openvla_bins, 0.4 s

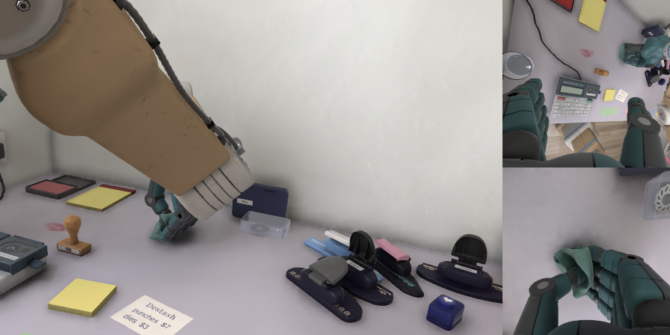R -164 118 916, -2 96 27, 89 14 -42, 0, tips 0 -12 176, 43 9 182, 14 9 182, -14 9 182, -43 9 182. L -538 -101 738, 36 88 31, 93 -34 -12, 156, tips 0 97 180, 43 -93 183, 14 -93 183, -14 -93 183, -43 -93 183. Camera 426, 7 -95 -29

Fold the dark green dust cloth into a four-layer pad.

128 131 129 128 128 128 0 128 128 128 128 128 128 128 128 128 128 128 128 128 128 128 128 128 128 128 128 128 255 128 128 128 128 128 128 128 128 128 128 128 128 128 128 128
